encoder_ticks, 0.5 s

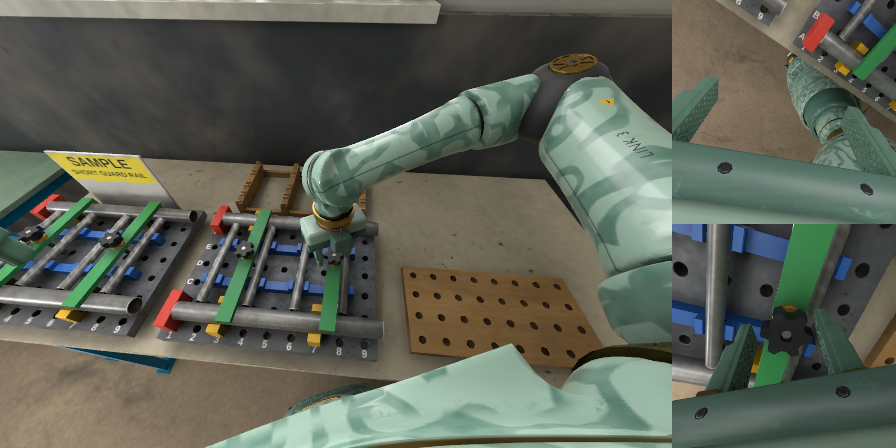R joints 105 27 -110 117 114 -85 106, 387 -80 110, -1 2 -100, 13 -99 -2, 52. L joints 169 66 -141 123 -97 114 -172, 348 332 327, 0 -1 -100, 0 -100 1, 110. Torso joints 336. Base. Head -15 51. Camera 141 -20 525, 61 -16 -77, -26 -97 0
3246,2350,798,3375,3351,1084,3252,52,3974,2801,449,3444,939,3348,88,110,336,0,0,2048,1878,2624

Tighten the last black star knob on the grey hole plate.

3160,2372,892,3374,3348,975,2614,52,3974,2800,449,3444,939,3348,89,110,336,0,0,2048,1878,2624
